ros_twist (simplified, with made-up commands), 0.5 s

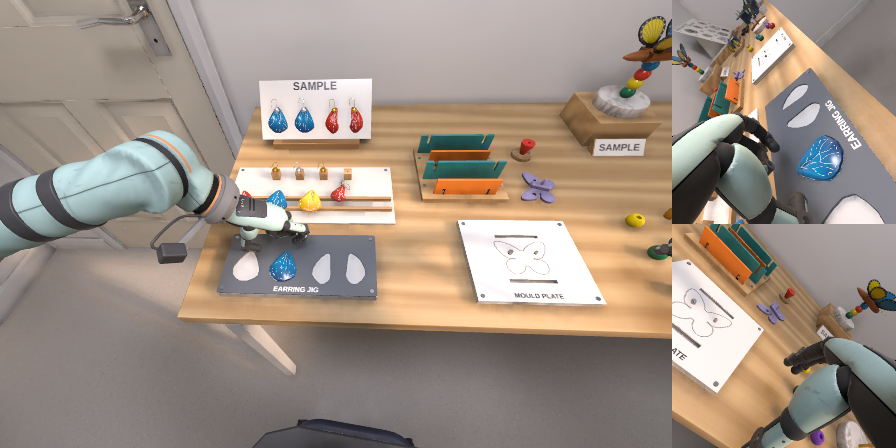R 418 -373 92, 0 0 -100, 100 0 0, 81, tips 13 -10 103, 18 89 104, 3 90 105. L 439 156 40, 0 0 -100, -34 94 0, 31, tips 12 -9 91, 13 -70 91, 5 -37 62. Base. Head 9 38. Camera 222 12 425, 58 12 -81, 14 -99 -4

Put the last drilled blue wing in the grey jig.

right_twist: {linear: {x: 0.000, y: 0.000, z: 0.000}, angular: {x: 0.00, y: 0.00, z: 0.00}}
right_gripper: {position: 0.081}
right_thumb: {thumb_x: 0.000, thumb_y: 0.000, thumb_z: 0.000}
right_index: {index_x: 0.000, index_y: 0.000, index_z: 0.000}
right_middle: {middle_x: 0.000, middle_y: 0.000, middle_z: 0.000}
left_twist: {linear: {x: 0.179, y: 0.068, z: 0.001}, angular: {x: 0.00, y: 0.00, z: 0.00}}
left_gripper: {position: 0.031}
left_thumb: {thumb_x: 0.000, thumb_y: 0.000, thumb_z: 0.000}
left_index: {index_x: 0.000, index_y: 0.000, index_z: 0.000}
left_middle: {middle_x: 0.000, middle_y: 0.000, middle_z: 0.000}
cmd_vel: {linear: {x: 0.000, y: 0.000}, angular: {z: 0.000}}
head: {pan: 0.00, tilt: 0.00}
